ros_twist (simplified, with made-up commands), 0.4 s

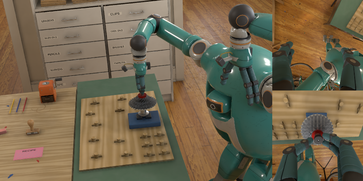R 340 -326 194, -2 -5 -100, -30 -95 5, 24, tips 0 -21 145, 12 21 147, -12 20 146. L 302 320 470, 0 0 -100, 0 -100 0, 126, tips 0 75 145, 12 -74 147, -12 -74 147. Base. Camera 1024 1226 1092, -34 -81 -47, -90 42 -7

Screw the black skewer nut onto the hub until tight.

right_twist: {linear: {x: -0.004, y: -0.001, z: 0.000}, angular: {x: -0.01, y: -0.02, z: 1.59}}
right_gripper: {position: 0.028}
right_thumb: {thumb_x: 0.000, thumb_y: 0.000, thumb_z: 0.000}
right_index: {index_x: 0.000, index_y: 0.000, index_z: 0.000}
right_middle: {middle_x: 0.000, middle_y: 0.000, middle_z: 0.000}
left_twist: {linear: {x: 0.000, y: 0.000, z: 0.000}, angular: {x: 0.00, y: 0.00, z: 0.00}}
left_gripper: {position: 0.126}
left_thumb: {thumb_x: 0.000, thumb_y: 0.000, thumb_z: 0.000}
left_index: {index_x: 0.000, index_y: 0.000, index_z: 0.000}
left_middle: {middle_x: 0.000, middle_y: 0.000, middle_z: 0.000}
cmd_vel: {linear: {x: 0.000, y: 0.000}, angular: {z: 0.000}}
